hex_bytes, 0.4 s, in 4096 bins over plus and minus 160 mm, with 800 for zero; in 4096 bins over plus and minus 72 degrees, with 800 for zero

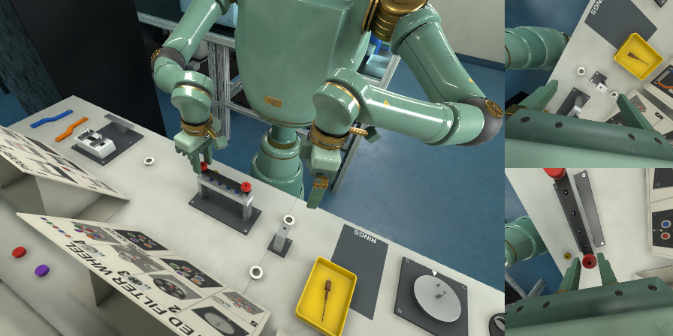R -104 493 471, 0 100 1, -56 1 -83, 31. L 155 430 371, -1 100 -1, -14 -1 -99, 110. Base. Camera 642, 4 73 69, 100 -5 0

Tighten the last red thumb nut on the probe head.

8077FC8068008017D6FFF800800800800800800000800800800
